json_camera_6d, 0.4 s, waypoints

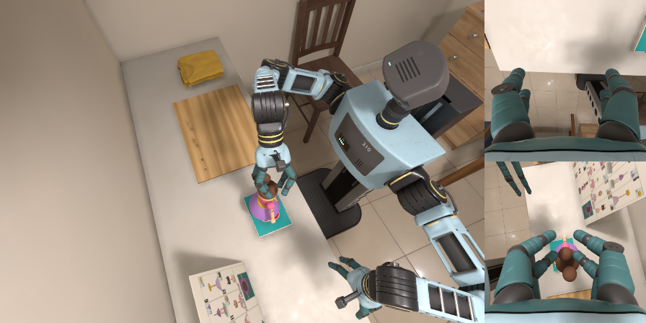R 85 72 622, 13 87 47, -98 18 -7, 24, tips 19 -20 131, 19 20 131, -19 20 131, -19 -20 131. L 297 342 644, 2 46 89, -39 -82 43, 112, tips 19 66 131, 19 -66 131, -19 -66 131, -19 66 131. Base. Camera 945, -2 -46 -89
{"right": {"position": [0.085, 0.072, 0.622], "rotation": [0.147, 0.453, -0.879, -0.981, 0.183, -0.070], "gripper": 0.024, "thumb": [0.019, -0.020, 0.131], "index": [0.019, 0.020, 0.131], "middle": [-0.019, 0.020, 0.131], "ring": [-0.019, -0.020, 0.131]}, "left": {"position": [0.297, 0.342, 0.644], "rotation": [-0.921, 0.355, -0.162, -0.389, -0.815, 0.429], "gripper": 0.112, "thumb": [0.019, 0.066, 0.131], "index": [0.019, -0.066, 0.131], "middle": [-0.019, -0.066, 0.131], "ring": [-0.019, 0.066, 0.131]}, "base": [0.000, 0.000, 0.000]}

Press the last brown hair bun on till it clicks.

{"right": {"position": [0.086, 0.072, 0.622], "rotation": [0.147, 0.453, -0.879, -0.981, 0.182, -0.070], "gripper": 0.010, "thumb": [0.019, -0.013, 0.131], "index": [0.019, 0.012, 0.131], "middle": [-0.019, 0.012, 0.131], "ring": [-0.019, -0.012, 0.131]}, "left": {"position": [0.298, 0.342, 0.644], "rotation": [-0.921, 0.355, -0.161, -0.389, -0.815, 0.429], "gripper": 0.112, "thumb": [0.019, 0.066, 0.131], "index": [0.019, -0.066, 0.131], "middle": [-0.019, -0.066, 0.131], "ring": [-0.019, 0.066, 0.131]}, "base": [0.000, 0.000, 0.000]}
